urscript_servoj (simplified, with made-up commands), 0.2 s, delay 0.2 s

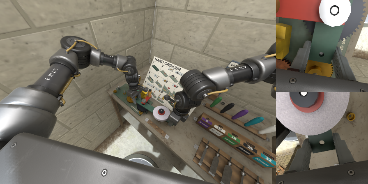R joints 103 16 -110 131 -70 -1 -37, 379 -129 116, 0 -1 -100, 86 -51 0, 40. L joints 95 17 -115 93 -59 11 -134, 518 106 60, -9 -16 -98, -86 51 0, 40. Torso joints 777. Base. Camera 128 16 619, 64 14 -76, 21 -98 0
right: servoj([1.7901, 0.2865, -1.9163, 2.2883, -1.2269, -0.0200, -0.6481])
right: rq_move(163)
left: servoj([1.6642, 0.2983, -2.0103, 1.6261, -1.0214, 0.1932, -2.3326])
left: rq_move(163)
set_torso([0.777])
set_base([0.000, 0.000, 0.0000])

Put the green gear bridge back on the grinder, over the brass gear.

right: servoj([1.7918, 0.3160, -1.9059, 2.3267, -1.2141, -0.0577, -0.6384])
right: rq_move(186)
left: servoj([1.6984, 0.2817, -2.0072, 1.6514, -1.0572, 0.1828, -2.2973])
left: rq_move(255)
set_base([0.000, 0.000, 0.0004])
